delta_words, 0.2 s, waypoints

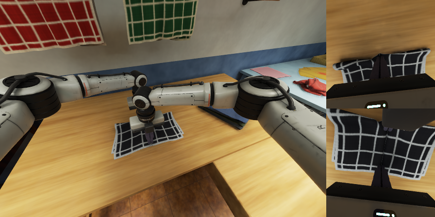R -63 471 290, 0 100 0, 95 0 32, 2. L -106 472 423, 0 100 1, 94 0 33, 2. Base. Head 0 42. Camera 1286, 0 67 74, 100 0 0

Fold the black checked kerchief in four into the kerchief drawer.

R up 11 tipaway 0 close 2 L left 1 up 10 tipaway 0 close 1 B500500500
